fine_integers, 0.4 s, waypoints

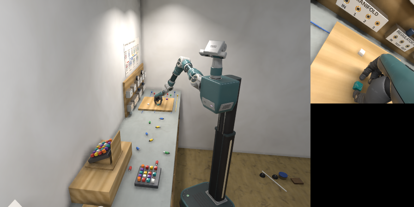R 134 -739 38, 2 -2 -100, 70 -71 2, 14, tips 15 26 124, 15 67 125, 6 44 75, -10 40 66, -21 39 59. Base. Camera 956 1060 866, -37 -84 -39, -91 40 0
13416,-73918,3751,28890,11777,135,1421,1532,2613,12405,1516,6687,12522,617,4380,7465,-980,4046,6584,-2123,3928,5929,0,0,0

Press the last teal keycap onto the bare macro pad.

13414,-73921,3746,28890,11779,140,629,1485,3052,12405,1527,6057,12524,609,4379,7474,-984,4040,6542,-2071,3856,5863,2,5,0
